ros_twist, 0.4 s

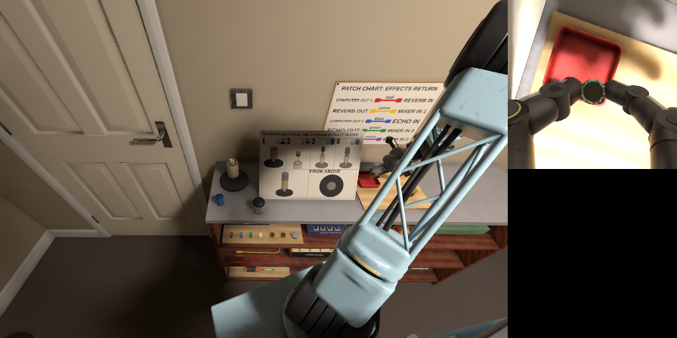R 441 -559 932, 39 -5 -92, -6 -100 3, 18, tips 0 -21 174, 30 95 176, 0 20 177, -30 94 176. Camera 16 176 1624, 66 -24 -72, -34 -94 0

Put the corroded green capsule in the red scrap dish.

twist: {linear: {x: 0.034, y: 0.027, z: -0.051}, angular: {x: 0.00, y: 0.00, z: 0.21}}
gripper: {position: 0.004}
thumb: {thumb_x: 0.000, thumb_y: 0.000, thumb_z: 0.000}
index: {index_x: 0.000, index_y: 0.000, index_z: 0.000}
middle: {middle_x: 0.000, middle_y: 0.000, middle_z: 0.000}
ring: {ring_x: 0.000, ring_y: 0.000, ring_z: 0.000}
